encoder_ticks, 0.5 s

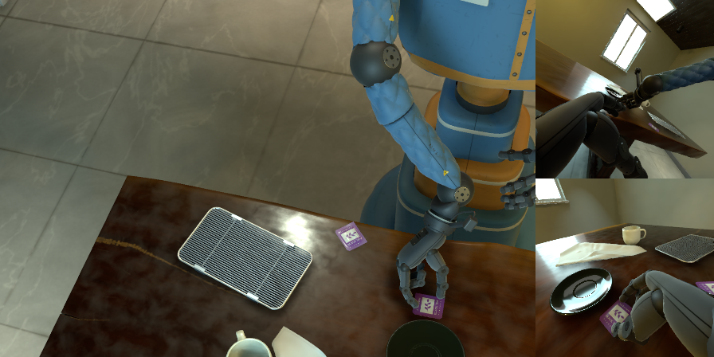R joints 69 -7 -135 56 33 -61 -173, 576 -23 799, 53 37 -76, 48 -87 -9, 23, tips 17 19 123, 26 73 125, 6 44 75, -13 40 67. L joints -18 34 -42 94 19 28 65, 271 83 833, 21 -94 -27, -97 -16 -19, 96, tips 17 13 122, 29 -106 123, 6 -107 125, -18 -107 121. Torso joints 464. Camera 1322 15 2271, -52 -24 -82, -30 95 -9
2834,1974,510,2690,2418,1357,84,23,17,19,123,26,73,125,6,44,75,-13,40,67,1848,2430,1572,3113,2269,2363,2785,96,17,13,122,29,-106,123,6,-107,125,-18,-107,121,464

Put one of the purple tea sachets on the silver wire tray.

2823,1940,465,2624,2458,1400,84,23,17,19,123,26,73,125,6,43,75,-13,40,67,1848,2431,1573,3114,2269,2362,2785,96,17,13,122,29,-106,124,6,-107,125,-18,-107,121,463
